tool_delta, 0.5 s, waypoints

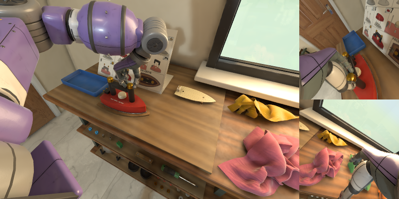R 382 240 49, 0 100 0, 65 0 76, 96, tips 15 -12 123, 21 106 124, 4 106 125, -13 107 122. L -78 311 422, 0 100 0, 91 0 -41, 21, tips 14 -27 124, 24 -63 125, 6 -63 125, -10 -43 55. Base. Head 41 43. Camera 458, 0 68 73, 100 0 0

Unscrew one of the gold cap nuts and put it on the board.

R500500500 L500500501499500606511t501504500i500493500m500493500r500503507 B500500500 E500500
